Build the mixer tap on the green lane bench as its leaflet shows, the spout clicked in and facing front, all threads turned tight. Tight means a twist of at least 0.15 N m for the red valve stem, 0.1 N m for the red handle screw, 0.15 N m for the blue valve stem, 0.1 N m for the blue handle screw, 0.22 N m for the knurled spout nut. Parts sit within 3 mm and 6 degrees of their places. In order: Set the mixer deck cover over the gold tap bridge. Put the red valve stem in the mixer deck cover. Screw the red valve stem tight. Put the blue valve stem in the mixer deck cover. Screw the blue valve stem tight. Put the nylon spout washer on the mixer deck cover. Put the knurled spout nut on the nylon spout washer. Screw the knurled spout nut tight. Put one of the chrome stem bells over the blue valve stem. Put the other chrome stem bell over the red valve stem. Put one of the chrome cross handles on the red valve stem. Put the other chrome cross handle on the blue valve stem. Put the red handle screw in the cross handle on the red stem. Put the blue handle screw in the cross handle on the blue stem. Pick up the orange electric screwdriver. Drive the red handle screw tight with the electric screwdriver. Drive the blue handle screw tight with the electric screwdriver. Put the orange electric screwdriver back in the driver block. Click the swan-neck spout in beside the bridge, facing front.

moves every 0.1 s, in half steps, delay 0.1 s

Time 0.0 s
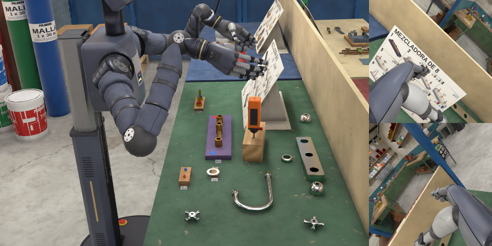C526 R542600565589524538535514408096t515488623i521606624m504606625r487607622l472604602e457646529 L552626699545545423427470439096t515512623i521394624m504394625r487393622l472396602e484648777

hold
R499506501496496501500 L499504507504498501500
R496514501493490504500 L495508520509496503500
R490530502483478509500 L489516540516494507500
R483546506472464515500 L482526561524490510500
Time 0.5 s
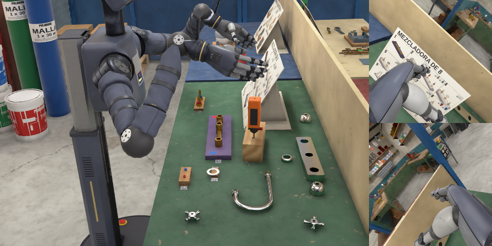C526 R541603566587527542540511409096t515488623i521606624m504606625r487607622l472604602e455646528 L552628702546549426428471437096t515512623i521394624m504394625r487393622l472396602e484648777

R479560510465454519500 L473536580533486512500
R478570512459448522500e446522495 L462546591538484515500
R473578513458444523500e460530503 L453552594540484516500
R466584515456442525500e468528505 L445556591538486515500
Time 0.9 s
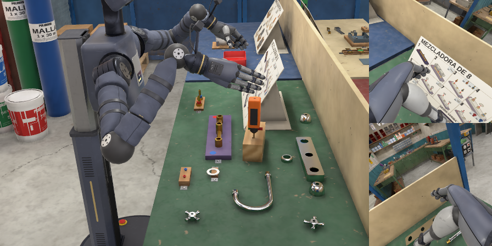C526 R536618569563552557569497427096t515488623i521606624m504606625r487607622l472604602e441649525 L545637721547570446438483424096t515512623i521394624m504394625r487393622l472396602e474643785

R454588516455442523500 L440554581534488514500
R441590518455442523500 L443546570530488512500
R441588518458446523500 L455534552523490508500
R446582518461450520500 L472524534516494507500
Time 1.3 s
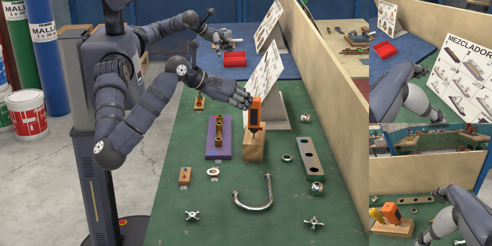C526 R524638572526579555593494464096t515488623i521606624m504606625r487607622l472604602e435655527 L533648738544584469446497416096t515512623i521394624m504394625r487393622l472396602e457634794

R459566513471462516500 L488514519
R472544509480474512500 L496506507
R485522504489486506500
R493508502
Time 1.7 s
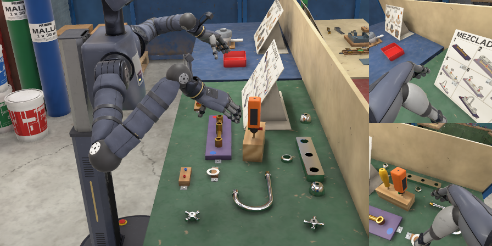C526 R515650575505590543599499489096t515488623i521606624m504606625r487607622l472604602e431656527 L530651742543586473448500415096t515512623i521394624m504394625r487393622l472396602e451630796

hold
hold
R500502500 L500502500
R500512500e501510499 L500512500e504516499
R500528500e503526497 L500528500e506534500
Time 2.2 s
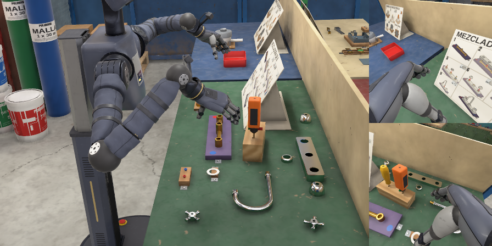C526 R515651575504591542600500490096t515488623i521606624m504606625r487607622l472604602e431657527 L530651742543586473448500415096t515512623i521394624m504394625r487393622l472396602e451630796

R500540500e503540500 L500540500e504546499
R500542500e501544501 L500542500e503544500
R500538500e501538501 L500540500e503538500
R500526500e500526500 L500524500e501526499
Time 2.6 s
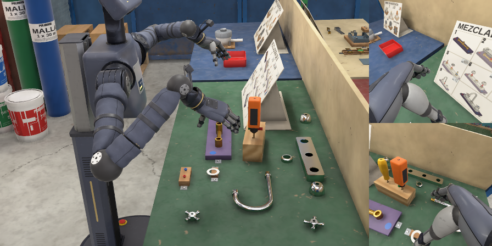C526 R515660575504591542600500490096t515488623i521606624m504606625r487607622l472604602e431664527 L530660742542587473448500415096t515512623i521394624m504394625r487393622l472396602e451638796

R500508500 Le500510500
hold
hold
hold
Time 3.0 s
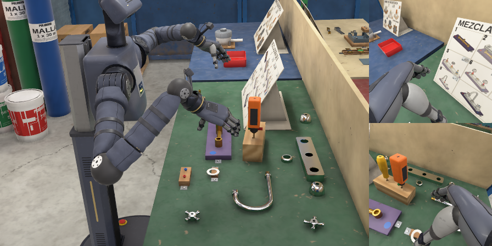C526 R515662575505591542600500490096t515488623i521606624m504606625r487607622l472604602e431667527 L530662742543586473447500415096t515512623i521394624m504394625r487393622l472396602e451641796

hold
R514502505499500501500t500507501i500493501m500492500r500493500l500495503
R528504511497502500500t500512501i500488501m500488500r500488500l500491505
R545504514496506501500t500508501i500488501m500488500r500488500l500491504
R557506513496508501500t500505500i500495500m500495500r500495500l501496502e535438484
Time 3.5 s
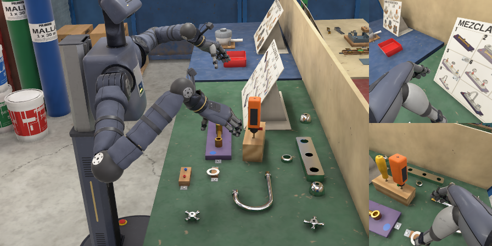C526 R518662576504591541599500490089t515495624i521598626m504599625r488600622l472600605e432664526 L530662742543586473448500415096t515512623i521394624m504394625r487393622l472396602e451641796

R565506508493512502500i500499500m500499500r500497500l501498501e559474499
R581506503492514500500t500511501i500496500m500498500r500498500e589526523
R598506500490516502500t500503500i500499500
R609510500487518502500t500510500i500496500m500497500
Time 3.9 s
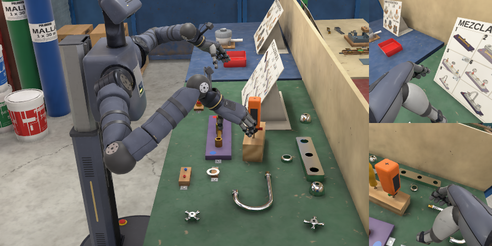C526 R532664577506593536598501482077t515501625i521592626m504594625r488593622l473595607e445659526 L530662742543586473448500415096t515512623i521394624m504394625r487393622l472396602e451642796

R615510500486520503500t500497500i500501500m500499500
R615510514486522503500t500497500
R608510535486522503500
R597512564486522503500
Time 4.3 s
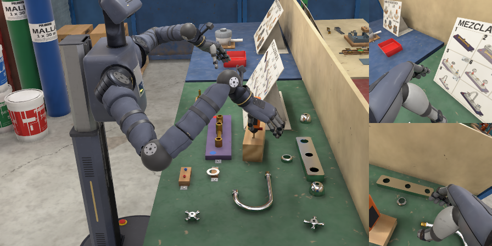C526 R556666577507596527595502468073t515504625i521591626m504591625r488592622l473594607e470663537 L530662742543586473448500415096t515512623i521394624m504394625r487393622l472396602e451642796

R589512586485524504500
R583512595485522504500
R582510591486520503500
R576510574490516502500
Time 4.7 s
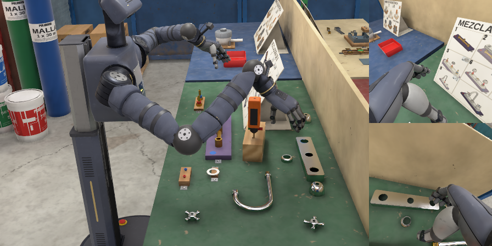C526 R576668593506599516588502453074t515502625i521591626m504591625r488592622l473594607e492660557 L531662742543587473448500415096t515512623i521394624m504394625r487393622l472396602e451642796

R570510554493512502500
R556508535496508501500
R537506519
R519504510500502500500
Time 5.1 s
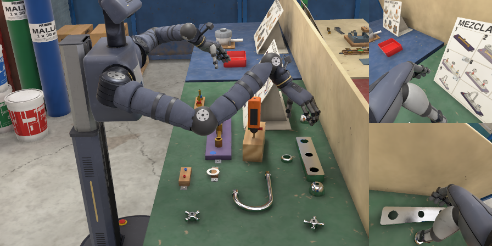C526 R591670605505599509584501445074t515502625i521591626m504591625r488592622l473594607e504654575 L531662742543586473448500415096t515512623i521394624m504394625r487393622l472396602e451642796

hold
R500502500
hold
hold
